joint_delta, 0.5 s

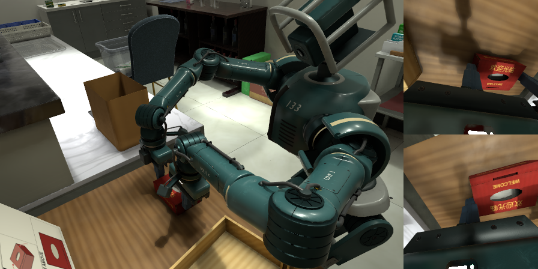R joints 108 -4 -110 64 -65 81 -153, 497 64 40, 0 -2 -100, -58 81 -2, 0. L joints 115 53 -112 120 99 -70 -79, 415 177 38, 13 -15 -98, 58 -79 20, 0. Torso joints 249. Base. Camera 354 718 600, 1 -84 -54, -100 2 -6

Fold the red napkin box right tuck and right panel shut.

R521515502488523519470500 L532511513501538442486500 B500500500
